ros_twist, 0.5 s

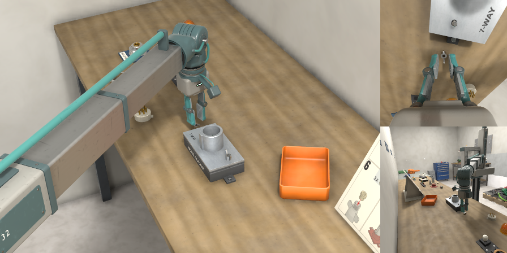R 672 -692 40, 0 0 -100, -23 97 0, 20. Base. Camera -614 -218 971, 77 -27 -57, -38 -92 -7

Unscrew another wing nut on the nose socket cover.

twist: {linear: {x: -0.079, y: 0.002, z: 0.088}, angular: {x: 0.00, y: 0.00, z: -1.50}}
gripper: {position: 0.020}
cmd_vel: {linear: {x: 0.000, y: 0.000}, angular: {z: 0.000}}
